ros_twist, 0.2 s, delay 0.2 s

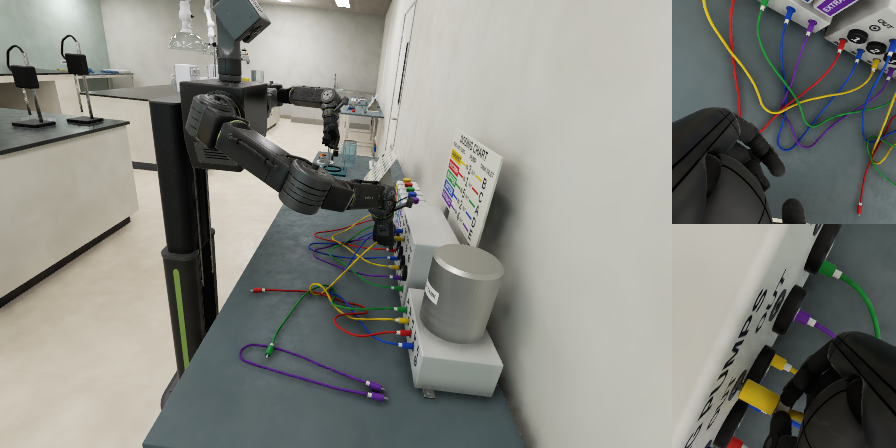R 574 -53 145, 34 80 -50, -1 -53 -85, 0, tips 14 32 90, 16 45 91, 6 38 52, -9 36 47, -18 35 43. L 325 246 367, -26 -91 -32, -43 -18 88, 11, tips 14 -23 91, 14 -56 92, 6 -37 62, -9 -33 55, -18 -33 50. Base. Camera 407 -1061 628, -1 91 -41, 99 6 9

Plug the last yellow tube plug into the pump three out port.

right_twist: {linear: {x: 0.014, y: -0.002, z: 0.003}, angular: {x: 0.00, y: 0.00, z: 0.00}}
right_gripper: {position: 0.000}
right_thumb: {thumb_x: 0.000, thumb_y: 0.000, thumb_z: 0.000}
right_index: {index_x: 0.000, index_y: 0.000, index_z: 0.000}
right_middle: {middle_x: 0.000, middle_y: 0.000, middle_z: 0.000}
right_ring: {ring_x: 0.000, ring_y: 0.000, ring_z: 0.000}
right_little: {little_x: 0.000, little_y: 0.000, little_z: 0.000}
left_twist: {linear: {x: -0.006, y: 0.001, z: 0.001}, angular: {x: 0.00, y: 0.00, z: 0.00}}
left_gripper: {position: 0.012}
left_thumb: {thumb_x: 0.000, thumb_y: 0.000, thumb_z: 0.000}
left_index: {index_x: 0.000, index_y: 0.000, index_z: 0.000}
left_middle: {middle_x: 0.000, middle_y: 0.000, middle_z: 0.000}
left_ring: {ring_x: 0.000, ring_y: 0.000, ring_z: 0.000}
left_little: {little_x: 0.000, little_y: 0.000, little_z: 0.000}
cmd_vel: {linear: {x: 0.000, y: 0.000}, angular: {z: 0.00}}
